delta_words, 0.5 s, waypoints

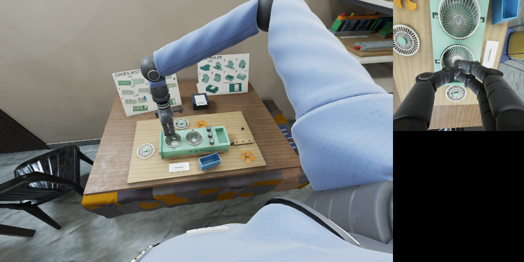R -136 633 518, 7 99 -7, 12 -8 -99, 0, tips 0 -7 175, 15 11 177, -15 4 176. Base. Head -18 50. Camera 1588, 0 77 64, 100 0 0

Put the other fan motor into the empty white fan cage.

R left 4 down 42 near 1 tipaway 0t500509495i500490496m500495498 B500500500 E499500
